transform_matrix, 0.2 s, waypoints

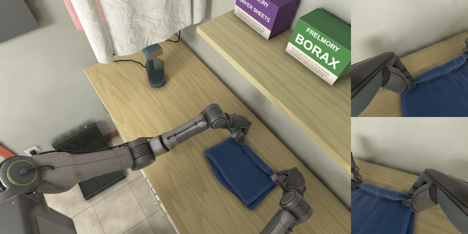R 876 -7 32, -4 48 -87, 100 10 0, 0, tips 21 40 148, 20 59 149, 8 54 75, -12 51 67, -26 50 61. L 855 198 32, 2 -27 -96, -100 -10 0, 0, tips 18 -42 149, 20 -60 149, 7 -54 74, -12 -51 67, -26 -50 61. Camera 384 -138 1048, 23 49 -84, 87 -49 -5
right matrix: -0.085 0.995 -0.044 0.876 0.869 0.095 0.485 -0.007 0.487 0.003 -0.873 0.032; gripper: 0.000; thumb: 0.021 0.040 0.148; index: 0.020 0.059 0.149; middle: 0.008 0.054 0.075; ring: -0.012 0.051 0.067; little: -0.026 0.050 0.061
left matrix: 0.094 -0.995 0.025 0.855 -0.957 -0.097 -0.273 0.198 0.274 0.002 -0.962 0.032; gripper: 0.000; thumb: 0.018 -0.042 0.149; index: 0.020 -0.060 0.149; middle: 0.007 -0.054 0.074; ring: -0.012 -0.051 0.067; little: -0.026 -0.050 0.061

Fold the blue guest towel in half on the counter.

right matrix: -0.085 0.995 -0.044 0.853 0.869 0.096 0.486 -0.006 0.488 0.003 -0.873 0.042; thumb: 0.022 0.071 0.135; index: 0.026 0.030 0.134; middle: 0.008 0.053 0.075; ring: -0.012 0.050 0.067
left matrix: 0.093 -0.995 0.025 0.833 -0.957 -0.096 -0.273 0.199 0.274 0.002 -0.962 0.042; thumb: 0.021 -0.075 0.135; index: 0.026 -0.033 0.135; middle: 0.007 -0.053 0.074; ring: -0.012 -0.050 0.067; little: -0.025 -0.049 0.062
